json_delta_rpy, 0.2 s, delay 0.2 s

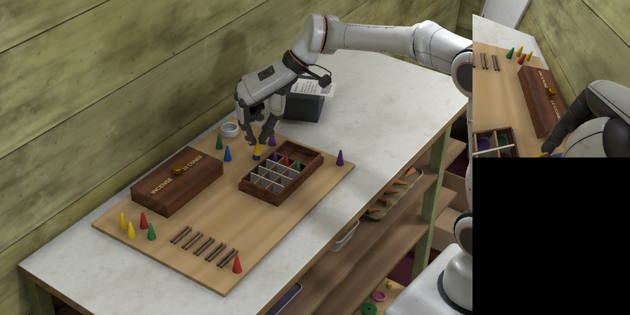R 621 92 116, 5 4 -100, 61 79 6, 0, tips 21 54 176, 23 78 178, 9 63 90, -14 60 80, -31 59 73. Camera -393 1241 1182, 55 -59 -59, -74 -68 -2

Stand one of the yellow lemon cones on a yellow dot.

{"arm": {"position": {"x": -29.7, "y": -6.3, "z": -7.3}, "rotation": {"roll": -0.1, "pitch": 0.1, "yaw": -0.2}}}
